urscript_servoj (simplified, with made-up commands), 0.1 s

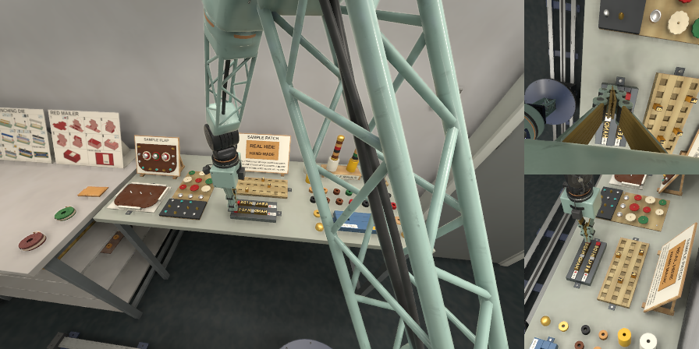R joints -37 32 118 0 30 -52, 552 396 54, 0 0 -100, 100 0 0, 0. Torso joints 21. Camera 63 219 660, 76 8 -65, 11 -99 0
servoj([-0.6512, 0.5585, 2.0586, -0.0083, 0.5277, -0.9147])
rq_move(255)
set_torso([0.021])

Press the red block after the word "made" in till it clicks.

servoj([-0.6472, 0.5547, 2.0635, 0.0032, 0.5226, -0.9292])
